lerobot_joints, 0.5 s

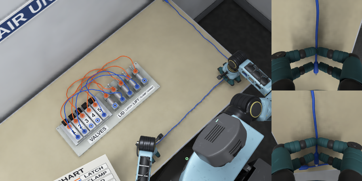R joints -48 33 38 117 49 -87 5, 215 -484 16, 1 1 -100, 95 -30 0, 0, tips 19 -7 109, 19 7 109, -19 11 108, -19 -12 108. L joints 11 25 -53 119 26 -103 50, 300 73 15, -1 -2 -100, -99 17 0, 0, tips 19 6 109, 19 -8 109, -19 -13 108, -19 10 108. Torso joints 808. Base. Camera 124 274 1703, 24 -23 -94, -78 -62 -4
{"right_j1.pos": -47.6, "right_j2.pos": 32.9, "right_j3.pos": 38.5, "right_j4.pos": 117.3, "right_j5.pos": 49.1, "right_j6.pos": -86.8, "right_j7.pos": 5.0, "right_grip.pos": 0, "right_thumb_x.pos": 18.6, "right_thumb_y.pos": -6.7, "right_thumb_z.pos": 108.8, "right_index_x.pos": 18.6, "right_index_y.pos": 7.2, "right_index_z.pos": 108.8, "right_middle_x.pos": -18.6, "right_middle_y.pos": 10.8, "right_middle_z.pos": 108.0, "right_ring_x.pos": -18.6, "right_ring_y.pos": -12.2, "right_ring_z.pos": 107.7, "left_j1.pos": 11.5, "left_j2.pos": 25.3, "left_j3.pos": -52.8, "left_j4.pos": 118.8, "left_j5.pos": 26.1, "left_j6.pos": -103.0, "left_j7.pos": 50.1, "left_grip.pos": 0, "left_thumb_x.pos": 18.6, "left_thumb_y.pos": 6.1, "left_thumb_z.pos": 108.8, "left_index_x.pos": 18.6, "left_index_y.pos": -7.8, "left_index_z.pos": 108.7, "left_middle_x.pos": -18.6, "left_middle_y.pos": -12.8, "left_middle_z.pos": 108.3, "left_ring_x.pos": -18.6, "left_ring_y.pos": 10.2, "left_ring_z.pos": 108.5, "t1.pos": 808.0, "forward.pos": 0.0, "left.pos": 0.0, "turn_left.pos": 0.0}

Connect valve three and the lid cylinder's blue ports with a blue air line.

{"right_j1.pos": -48.5, "right_j2.pos": 32.1, "right_j3.pos": 43.7, "right_j4.pos": 119.2, "right_j5.pos": 54.8, "right_j6.pos": -88.2, "right_j7.pos": 1.3, "right_grip.pos": 0, "right_thumb_x.pos": 18.6, "right_thumb_y.pos": -3.3, "right_thumb_z.pos": 106.5, "right_index_x.pos": 18.6, "right_index_y.pos": 1.8, "right_index_z.pos": 105.5, "right_middle_x.pos": -18.6, "right_middle_y.pos": 6.6, "right_middle_z.pos": 105.7, "right_ring_x.pos": -18.6, "right_ring_y.pos": -8.4, "right_ring_z.pos": 105.5, "left_j1.pos": 12.1, "left_j2.pos": 23.5, "left_j3.pos": -50.9, "left_j4.pos": 118.9, "left_j5.pos": 26.1, "left_j6.pos": -102.3, "left_j7.pos": 51.5, "left_grip.pos": 0, "left_thumb_x.pos": 18.6, "left_thumb_y.pos": 3.4, "left_thumb_z.pos": 106.9, "left_index_x.pos": 18.6, "left_index_y.pos": -2.3, "left_index_z.pos": 105.4, "left_middle_x.pos": -18.6, "left_middle_y.pos": -8.9, "left_middle_z.pos": 105.7, "left_ring_x.pos": -18.6, "left_ring_y.pos": 6.4, "left_ring_z.pos": 105.8, "t1.pos": 807.9, "forward.pos": 0.0, "left.pos": 0.1, "turn_left.pos": 0.0}
